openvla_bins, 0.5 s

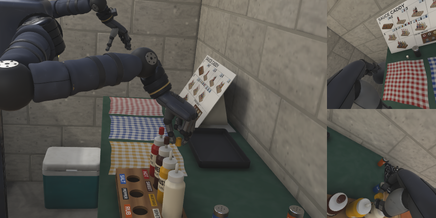R 40 80 939, -9 94 33, 99 12 -9, 3, tips 15 34 124, 16 59 125, 7 45 63, -10 43 56, -22 42 51. L -208 -282 1680, -9 94 32, -77 15 -62, 96, tips 15 12 123, 21 -106 124, 4 -106 125, -13 -107 122, -28 -104 102. Base. Camera 605, 9 -94 -33

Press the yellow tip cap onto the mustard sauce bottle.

117 134 134 128 128 128 0 128 128 128 128 128 128 128 128 128 128 128 128 128 128 128 128 128 128 128 128 128 255 128 128 128 128 128 128 128 128 128 128 128 128 128 128 128 128 128 128
